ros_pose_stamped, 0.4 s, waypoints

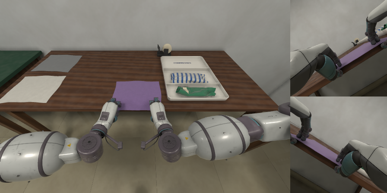R 594 -43 803, 67 9 -73, 73 8 68, 17, tips 22 42 152, 30 79 154, 6 80 154. L 593 155 807, 69 -7 -72, -72 8 -69, 13, tips 21 -40 153, 29 -74 154, 6 -74 155. Base. Head 0 49. Camera 231 0 1320, 66 0 -75, 0 -100 0
right_pose: {position: {x: 0.5942, y: -0.0431, z: 0.8028}, orientation: {x: 0.621, y: 0.694, z: 0.275, w: 0.239}}
right_gripper: {position: 0.0169}
right_thumb: {thumb_x: 0.0221, thumb_y: 0.0423, thumb_z: 0.1522}
right_index: {index_x: 0.0296, index_y: 0.0790, index_z: 0.1541}
right_middle: {middle_x: 0.0058, middle_y: 0.0802, middle_z: 0.1543}
left_pose: {position: {x: 0.5931, y: 0.1546, z: 0.8066}, orientation: {x: -0.622, y: 0.689, z: -0.274, w: 0.251}}
left_gripper: {position: 0.0130}
left_thumb: {thumb_x: 0.0208, thumb_y: -0.0405, thumb_z: 0.1530}
left_index: {index_x: 0.0293, index_y: -0.0737, index_z: 0.1544}
left_middle: {middle_x: 0.0056, middle_y: -0.0740, middle_z: 0.1547}
base: {forward: 0.0000, left: 0.0000, turn_left: 0.000}
head: {pan: 0.003, tilt: 0.849}

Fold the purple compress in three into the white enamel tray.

right_pose: {position: {x: 0.5943, y: -0.0445, z: 0.8124}, orientation: {x: 0.623, y: 0.696, z: 0.269, w: 0.232}}
right_gripper: {position: 0.0120}
right_thumb: {thumb_x: 0.0223, thumb_y: 0.0454, thumb_z: 0.1517}
right_index: {index_x: 0.0296, index_y: 0.0773, index_z: 0.1542}
right_middle: {middle_x: 0.0058, middle_y: 0.0768, middle_z: 0.1541}
left_pose: {position: {x: 0.5926, y: 0.1554, z: 0.8130}, orientation: {x: -0.626, y: 0.692, z: -0.266, w: 0.241}}
left_gripper: {position: 0.0032}
left_thumb: {thumb_x: 0.0219, thumb_y: -0.0469, thumb_z: 0.1513}
left_index: {index_x: 0.0293, index_y: -0.0694, index_z: 0.1533}
left_middle: {middle_x: 0.0056, middle_y: -0.0713, middle_z: 0.1535}
base: {forward: 0.0001, left: 0.0000, turn_left: 0.000}
head: {pan: 0.004, tilt: 0.848}
